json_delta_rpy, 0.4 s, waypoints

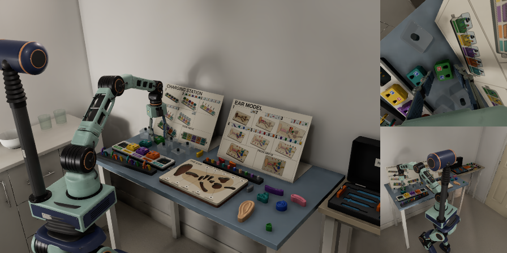R 656 12 40, 0 0 -100, 82 -57 -1, 62. Base. Camera -1003 -1048 935, 81 42 -40, 44 -90 -5

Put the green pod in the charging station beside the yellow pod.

{"arm": {"position": {"x": 0.3, "y": 0.0, "z": -7.3}, "rotation": {"roll": 0.0, "pitch": -0.2, "yaw": 0.0}}}
